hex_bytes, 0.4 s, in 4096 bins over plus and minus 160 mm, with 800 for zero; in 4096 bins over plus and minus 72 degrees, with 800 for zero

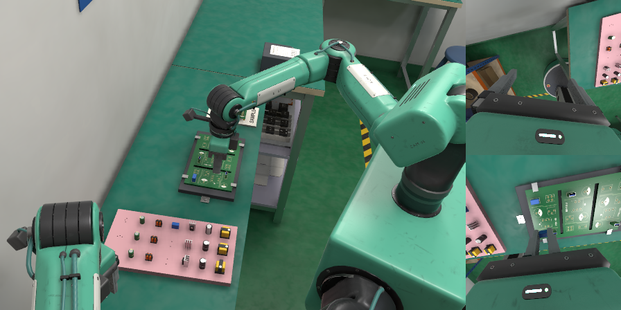R 50 836 919, 0 100 0, 12 0 99, 17. L -160 691 386, 0 100 0, 49 0 87, 110. Camera 915, 7 65 76, 99 -11 0

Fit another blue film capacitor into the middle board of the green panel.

6E5C5081880680280EFFF8008097FD800800800000
